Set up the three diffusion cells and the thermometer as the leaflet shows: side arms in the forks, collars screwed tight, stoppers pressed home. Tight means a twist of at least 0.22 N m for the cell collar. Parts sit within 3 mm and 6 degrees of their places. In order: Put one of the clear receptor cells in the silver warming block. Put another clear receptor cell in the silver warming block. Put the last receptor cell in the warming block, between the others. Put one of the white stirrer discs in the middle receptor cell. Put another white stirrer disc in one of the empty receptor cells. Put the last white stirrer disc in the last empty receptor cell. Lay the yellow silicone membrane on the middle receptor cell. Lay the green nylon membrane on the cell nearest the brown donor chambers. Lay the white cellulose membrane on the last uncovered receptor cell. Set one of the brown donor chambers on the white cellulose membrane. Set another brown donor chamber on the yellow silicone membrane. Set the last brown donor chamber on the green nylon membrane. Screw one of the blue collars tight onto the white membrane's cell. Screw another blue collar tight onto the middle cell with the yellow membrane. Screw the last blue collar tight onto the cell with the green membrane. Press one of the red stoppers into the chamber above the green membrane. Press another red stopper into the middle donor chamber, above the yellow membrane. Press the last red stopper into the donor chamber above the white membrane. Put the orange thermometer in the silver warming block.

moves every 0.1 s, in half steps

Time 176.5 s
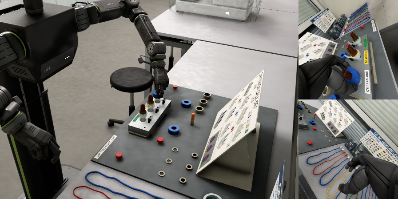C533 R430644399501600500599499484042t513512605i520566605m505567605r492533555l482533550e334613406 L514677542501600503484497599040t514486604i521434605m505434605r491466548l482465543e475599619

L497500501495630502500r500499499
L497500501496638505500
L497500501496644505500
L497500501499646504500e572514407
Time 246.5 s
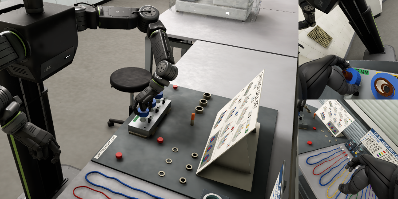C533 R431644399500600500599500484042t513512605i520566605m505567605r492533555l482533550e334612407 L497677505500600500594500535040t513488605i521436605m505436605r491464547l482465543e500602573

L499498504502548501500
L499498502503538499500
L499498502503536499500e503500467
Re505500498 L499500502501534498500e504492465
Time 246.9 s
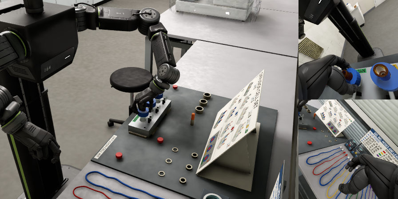C533 R431644399500600500599499484042t513512605i520566605m505567605r492533555l482533550e334613407 L497677505500600500599500512040t513488605i521436605m505436606r491464547l482465543e501602568

L499500502500534500500e502484465
L499498502500534500500
L499498502500534500500e502480460
L499498502500534500500e502478460
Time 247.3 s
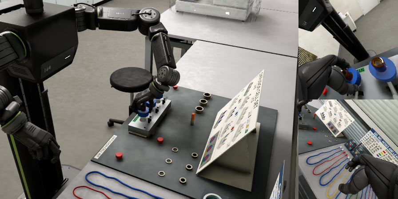C533 R431644399500600500599500484042t513512605i520566605m505567605r492533555l482533550e334613407 L497677505500600500600500494040t514488605i521436605m505436606r491464547l482465543e501600563

L499498502501534498500
L499500502501534498500t498476494e498486463
L499500502501534498500e498484465
L501498503500534500500t496476494m500511496
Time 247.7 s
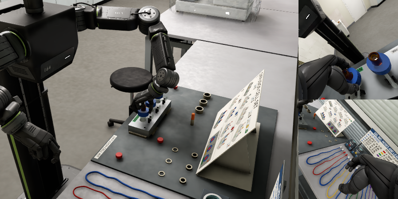C533 R431644399500600500599500484042t513512605i520566605m505567605r492533555l482533550e334613407 L497677505500600500597500477040t516488605i521436605m505437605r491464547l482465543e501598558

L501498503500534500500e496482463
L501498503500530500500t494476495
L499498502500524500500e496482469
L499498502501518498500t492476494
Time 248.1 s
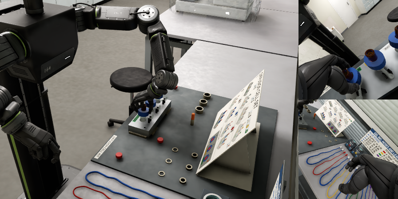C533 R431644399500600500599500484042t513512605i520566605m505567605r492533555l482533550e334613407 L497677505500600500593500462039t517488605i520436606m504437605r491464547l482465543e500595553

L499500502501516498500
L499500502500500500500t490476494m501510497
hold
hold
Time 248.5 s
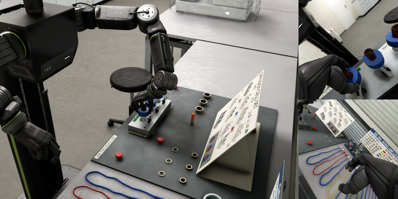C533 R431644399500600500599500484042t513512605i520566605m505567605r492533555l482533550e334613407 L497677505500600501592501460039t517488605i520436606m504437605r491464547l482465543e500595552

Lt489476494
hold
Lt491480496i499511498m501509498
Lt496492499i500505499m501504499
Lt501500500i500499500m500499500
Lt500501500i500499500
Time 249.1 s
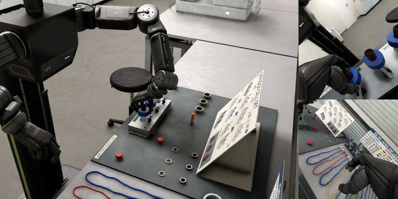C533 R430644399500600500599500484042t513512605i520566605m505567605r492533555l482533550e334613407 L497677505499600500592501461041t516489605i520435605m504436605r491464547l482465543e500595552

Lt500501500i500498500m500498500
L499498504t499502500i500498500m500498500
Lt499504500i500495500m500495500
Lt498509500i500491500m500490500r500501504l500500502
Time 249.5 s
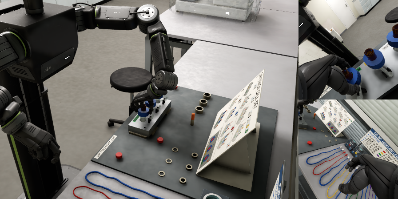C533 R431644399500600500599500484042t513512605i520566605m505567605r492533555l482533550e334613407 L497677505500600500592501461047t516492605i520432606m504433605r491464547l482465543e500595552

Lt497508500i500491500m501490500r500501503l501502504
Lr500501506l500501503
L499500502500496500500t498501499r500501504l500502504
L499498502500462500500t498500499r500501504l500501503
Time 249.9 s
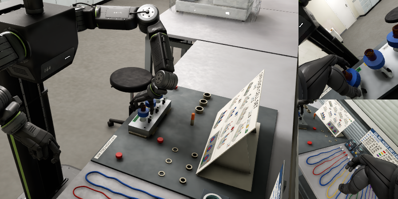C533 R431644399500600500599500484042t513512605i520566605m505567605r492533555l482533550e334613407 L497677505500600500592501461063t515499605i520423606m505423605r492466553l482466547e500594552

L499496502500418500500t497500499r500500502
L499494504500378500500t498500500r500500502
L499494504500356500500l501500501e498528635
L499494504500346500500
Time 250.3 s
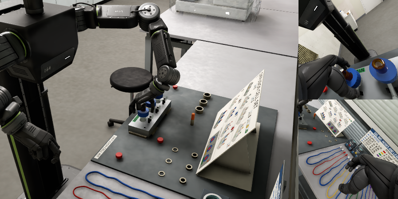C533 R431644399500600500599500484042t513512605i520566605m505567605r492533555l482533550e334613407 L497677505500600501600500509063t512499604i520423606m505423605r492466555l482467549e501596564

L499492504498342499500t501500500l500500501
L501492504498340499500
L499490502498342499500e470484608
L497490501496360501500e474470578
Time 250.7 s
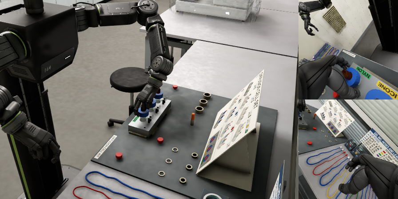C533 R431644400500600500599500484042t513512605i520566605m505567605r492533555l482533550e334613407 L498677505501600503561497579063t513498604i520423606m505423605r492466556l482467550e498596583

L496490499494384500500
L494490498493406502500e492440506
L492492499495420502500e493470508
L491478497495440502500e489502530
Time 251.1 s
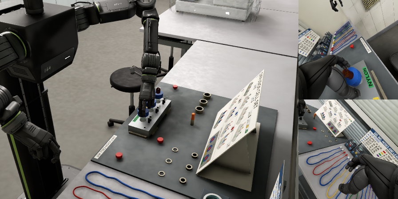C533 R431644399500600500599500484042t513512605i520566605m505567605r492533555l482533550e334613406 L498676505500600502508498600063t513499604i520423606m505423605r492466556l482467550e496589588

L494454494e487516538
L489436473496488499500e494514523
L477430445498510499500e507502486
L463446414500528500500
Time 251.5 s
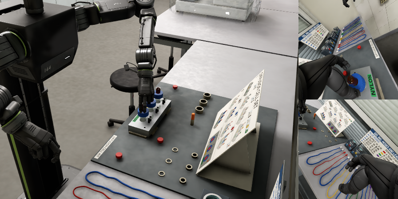C533 R431644400500600500599500484042t513512605i520566605m505567605r492533555l482533550e334613407 L496668502500600500495500600063t513499604i520423606m505423605r492466556l482467550e495591591

L454472392500540500500
L449498382500546500500
L447520381498548499500
L446532383498550499500
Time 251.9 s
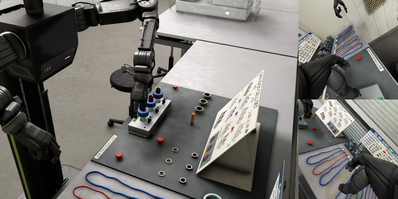C533 R431644399500600500599500484042t513512605i520566605m505567605r492533555l482533550e334613406 L489666485500600501516499599063t513499604i520423606m505423605r492466556l482467550e499591575

L446544385498550499500e512550366
L447552386497548501500e502564369
L447560386496546501500e492576374
L453562394496538501500e484580386
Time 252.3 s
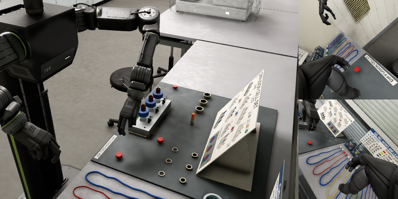C533 R431644399500600500599500484042t513512605i520566605m505567605r492533555l482533550e334613407 L481673468500600501541499591063t513499604i520423606m505423605r492466556l482467550e501599555

L460562411496528499500e478574401
L470554436e479556427
L483542464498508499500e485538454
L491526484498504499500e491522478
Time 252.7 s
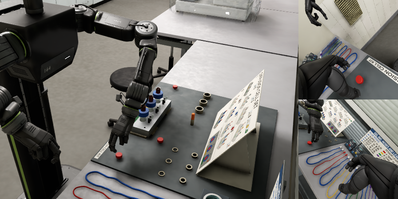C533 R431644399500600500599500484042t513512605i520566605m505567605r492533555l482533550e334613407 L476682456500600500552500586063t513499604i520423606m505423605r492466556l482467550e498609542

L497514497
hold
hold
hold
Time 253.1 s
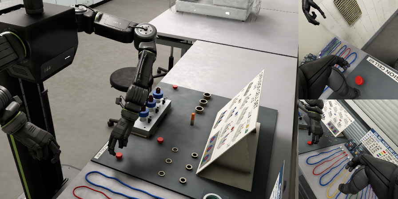C533 R431644399500600500599500484042t513512605i520566605m505567605r492533555l482533550e334613407 L476684455500600500553500585063t513499604i520423606m505423605r492466556l482467550e497610541

hold
L498514506t500495500i499502500m500504500
L497528508t500490500i499508500m500509500
L497544509t500487500i500511500m500512500
L497550508t500489500i500511500m500511500
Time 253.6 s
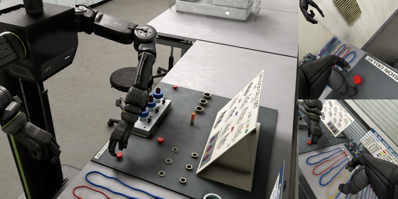C533 R431644399500600500599500484042t513512605i520566605m505567605r492533555l482533550e334613407 L476687455500600500552500585048t513490604i520430606m505431605r492466556l482467550e497613541

L495548507t500496500i500504500m500505500
L496538505t500497500i500505500m500503500
L497524503t500499500i500502500
L499512502t500492499i500506499m500505499r500500498l501500499
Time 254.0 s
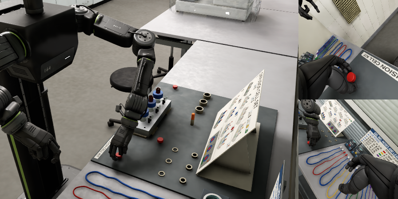C533 R431644399500600500599500484042t513512605i520566605m505567605r492533555l482533550e334613407 L475693456500600500552500585036t513485604i520437606m505437605r492466556l482467550e496617541

Lt499500500i500502500m500501500r500500499l501500500
Lt500492499i500505499m500504499r500500499l500500499
Lt500502501i500498501m500498501r500500501l500500501
Li500498500
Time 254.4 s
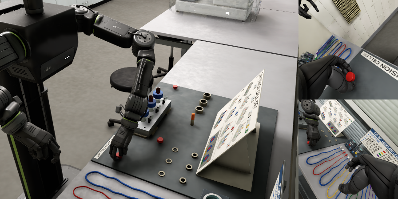C533 R431644399500600500599500484042t513512605i520566605m505567605r492533555l482533550e334613407 L475694456500600500552500585027t513479604i520441605m505440604r492466555l482467549e496618541

Lt500500501i500502501m500501501
Lt500495500i500506500m500505500
Lt500494500
Lt500494500i500507500m500505500
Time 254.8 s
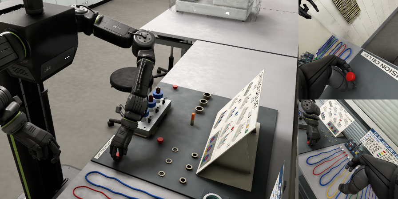C533 R431644399500600500599500484042t513512605i520566605m505567605r492533555l482533550e334613407 L475694456500600500552500585023t513478605i520444606m505443605r492466556l482467550e496618541

Lt500495500i500507500m500505500
Lt500500499i500502500m500503500
Lt501488497i499507498m500505498r500500499l500500499
L499500504t502476491i498511495m500509495r500500497l500500498
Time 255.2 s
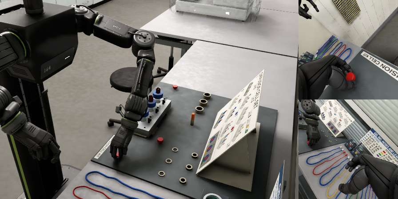C533 R431644399500600500599500484042t513512605i520566605m505567605r492533555l482533550e334613407 L475694456500600500552500585020t513478605i520446606m505445606r492466556l482467550e496618541

L500496506t504468487i498515494m500512494l501500498
L505480517500496500500l501500498
L512460532500490500500i497516494m499513494r500500498l501499498e517458529
L524438557501476498500r500500498e527426556
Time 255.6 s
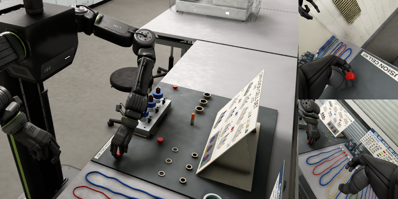C533 R431644399500600500599500484042t513512605i520566605m505567605r492533555l482533550e334613407 L476692457500600500551500586017t513475604i521447605m506445605r492466553l483467548e497616543

L535424580501462498500r500500498l500500498e529400574
L540420597500448500500e525388590
L539420603499440502500r500500498l500500498e515400601
L538422603499436502500e506428619
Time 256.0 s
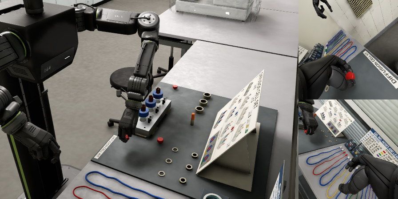C533 R431644399500600500599500484042t513512605i520566605m505567605r492533555l482533550e334613407 L482681470501600500530499595017t513475604i520447605m505445605r492466551l482467546e501600555

L538426601499434502500e497462628
L540428601499432502500r500499498l500499498e488480636
L544432603499432502500e479488637
L546434610500432500500e469486633
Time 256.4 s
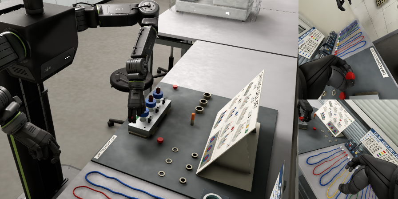C533 R431644399500600500599500484042t513512605i520566605m505567605r492533555l482533550e334613407 L488670485500600500496500600017t513475604i520447605m505445605r492466548l482466544e500595575

L547440612500436500500e460490628
L543458605500448500500r500499499l500499499
L538480590500464500500
L526498563
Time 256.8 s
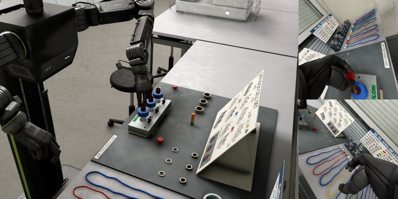C533 R430644400501600500599499484042t513512605i520566605m505567605r492533555l482533550e334613407 L495663501500600499468501595017t513475604i520447605m505445605r492465547l482465543e494594594

L515508535
L505510515
hold
hold
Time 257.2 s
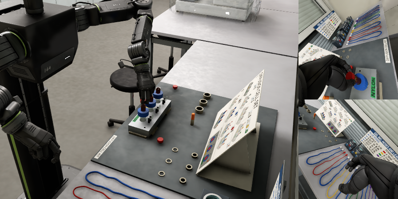C533 R431644399500600500599500484042t513512605i520566605m505567605r492533555l482533550e334613406 L497664505500600500464500593017t513475604i520447605m505445605r492465547l482465542e492595598

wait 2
L499500504
L501504504
L501506504
L501510503
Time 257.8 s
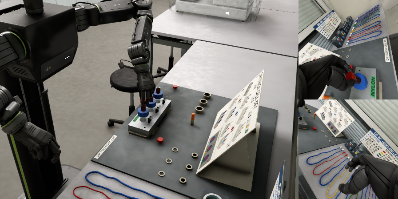C533 R431644399500600500599500484042t513512605i520566605m505567605r492533555l482533550e334613406 L497665505500600500464500593017t513475604i520447605m505445605r492465547l482465542e492596598

L499512502
L497516501
L497516501
L497516501
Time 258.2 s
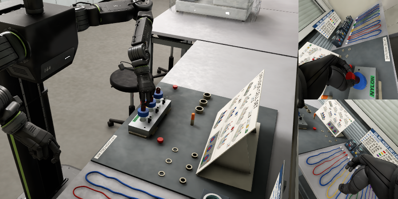C533 R431644399500600500599500484042t513512605i520566605m505567605r492533555l482533550e334613406 L497667505500600500464500593017t513475604i520446605m505445605r492465547l482465542e492597597

L499514502
L499516502
L499516504
L499520504
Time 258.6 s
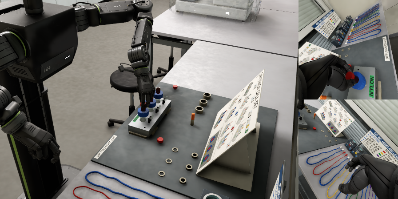C533 R430644399501600500599499484042t513512605i520566605m505567605r492533555l482533550e334613406 L497668505500600500464501593017t513475604i520447605m504445604r492465547l482465542e492598597

L501522504
hold
L501518504502498501500
hold
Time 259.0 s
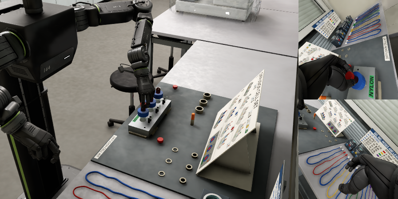C533 R430644399501600500599499484042t513512605i520566605m505567605r492533555l482533550e334613406 L497669505501600499464501593016t513475604i520447605m504446604r492465547l482465542e493598597

hold
hold
hold
L501508504t501485495i499508498m500507498
L501500504t500499500i500501500m500501500
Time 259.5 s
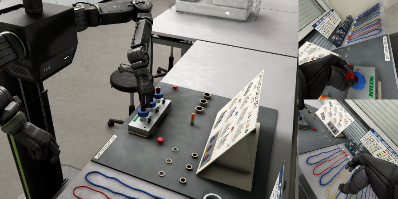C533 R430644399501600500599499484042t513512605i520566605m505567605r492533555l482533550e334613406 L497669505501600500464501593017t513475604i520447605m504445604r492465547l482465542e493598597

Lt500501500i500499500m500499500
L501496503t500501500i499498500m500498500
L503474499t500501500i499498500m500498500e501476498
L510452489t500502500i500497500m500498500
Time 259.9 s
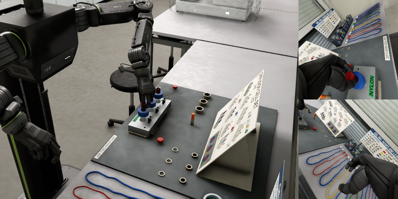C533 R431644399500600500599500484042t513512605i520566605m505567605r492533555l482533550e334613406 L497669505500600500463500593022t513478605i520444606m504443604r492465547l482465542e493598597

L529448460t500509499i500491499m500491500r500500502l500501503
L550464431t500514500i500487500m501486501r500501503
L569498408500502500500t500513500i500487500m501486501r500502507l500502505
L574532399m501493501r500501505l500501502
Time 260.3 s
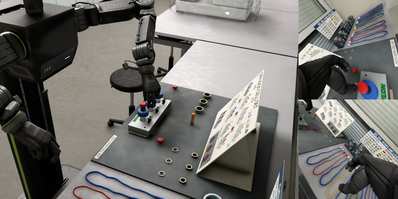C533 R430644400500600500599499484042t513512605i520566605m505567605r492533555l482533550e334613406 L503663497500600500464500593046t513489605i520432606m505430605r492466550l482466546e496593589

L570566404500502500500
L562588416m500501500r500500502l501500503e526544391
L546596438
L529594460498500499500r500500502l501501502
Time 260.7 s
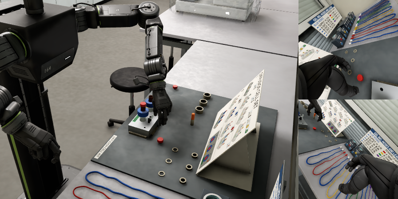C533 R431644399500600500599500484042t513512605i520566605m505567605r492533555l482533550e334613407 L514674483499600501465499594052t513493605i520429605m505429605r492466555l482467549e500598572

L516574478l500500501
L507552492
hold
hold
